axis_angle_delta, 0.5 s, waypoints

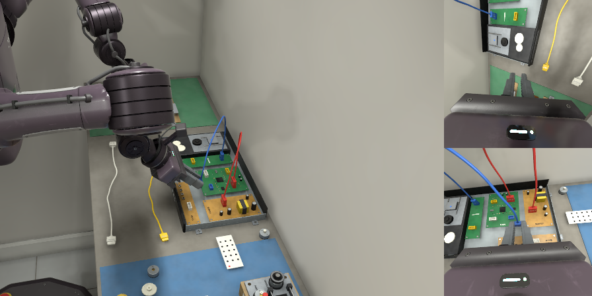R 510 -70 65, 72 2 -70, 1 -100 -2, 14. L 445 196 116, 51 -1 -86, -86 -6 -51, 13. Base. Camera 296 -869 774, 26 76 -59, 96 -27 7

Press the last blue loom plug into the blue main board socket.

right position: 0.0 0.0 0.0; rotation: 0.88 -0.28 0.38 0.2; gripper: 0.0
left position: -0.4 0.4 -0.1; rotation: 0.60 0.17 -0.78 3.4
base: 0.0 0.0 0.0
